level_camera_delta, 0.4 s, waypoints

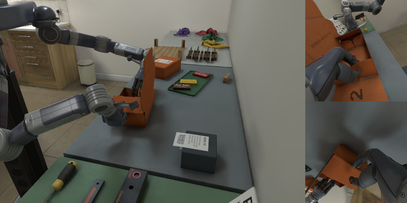R -122 437 726, 15 17 97, -3 99 -17, 30, tips 15 23 124, 23 63 124, 6 72 125, -10 40 65, -21 39 59. L -98 491 983, -30 89 -33, -1 34 94, 0, tips 16 -41 123, 26 -51 125, 7 -54 127, -10 -43 56, -22 -41 50. Base. Camera 539, 0 48 88, 100 1 0

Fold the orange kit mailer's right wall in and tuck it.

R503509521484501500507t500500500i501511502m500500501r500500500l500500500 L499513501501500502500t503475488i495514494m498518489r500500499l500500500 B500500500
